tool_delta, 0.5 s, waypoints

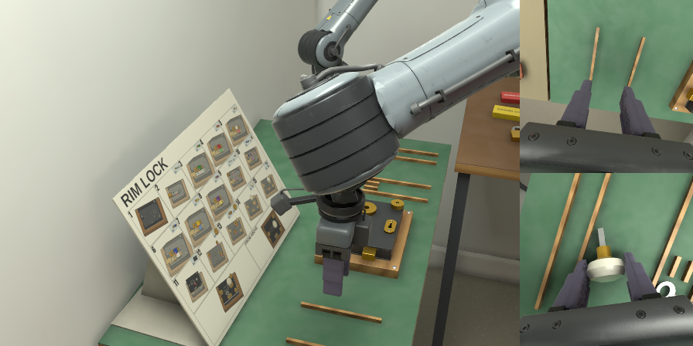R 232 797 1399, 39 92 7, 19 0 -98, 47. L 107 696 835, 0 100 0, 31 0 95, 40. Base. Camera 826, -1 52 86, 100 2 0

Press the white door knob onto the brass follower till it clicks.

R529517414495493490490 L501501500 B500500500
